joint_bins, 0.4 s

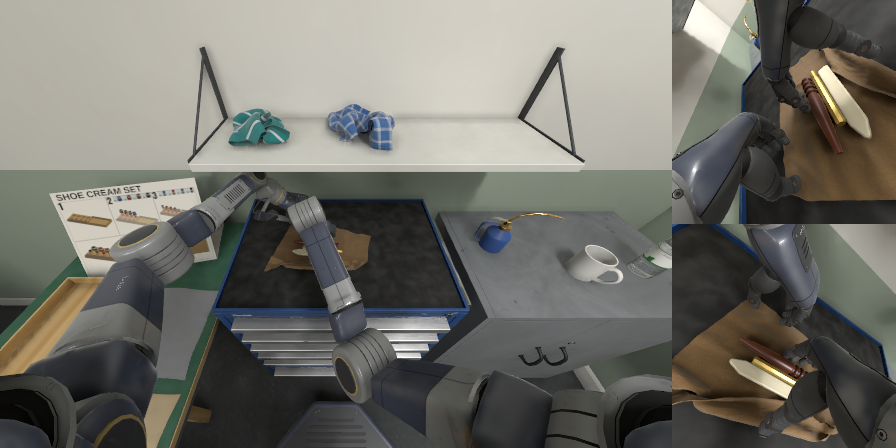R joints -48 47 23 67 -34 -88 34, 548 62 991, -15 3 -99, 97 -19 -16, 96, tips 15 -10 124, 21 102 126, 4 103 126, -13 104 122, -28 102 104. L joints 18 75 -82 31 115 -67 -90, 664 115 986, 17 -4 -98, -3 100 -5, 46, tips 15 -16 125, 22 -77 126, 4 -78 125, -13 -77 122, -27 -80 109. Torso joints 686. Base. Head 0 46. Camera 116 1 1549, 70 0 -72, 0 -100 0

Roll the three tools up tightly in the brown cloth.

128 128 129 128 128 128 128 255 128 128 128 128 128 128 128 128 128 128 128 128 128 128 128 125 124 128 126 127 131 127 123 128 128 128 128 128 128 128 128 128 128 128 128 128 128 128 128 128 128 128 128 128
